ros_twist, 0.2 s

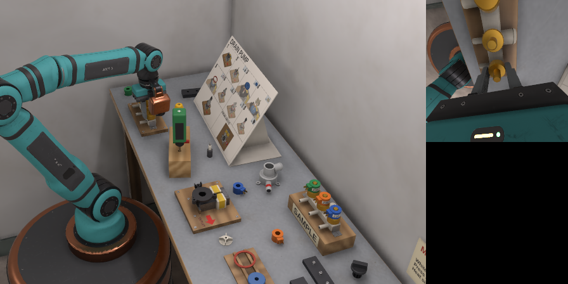R 336 3 61, 0 0 -100, 94 -35 0, 35. Camera -685 -1194 1112, 60 53 -60, 67 -74 2

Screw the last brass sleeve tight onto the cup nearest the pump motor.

twist: {linear: {x: 0.000, y: 0.000, z: 0.000}, angular: {x: 0.01, y: -0.02, z: -1.43}}
gripper: {position: 0.000}
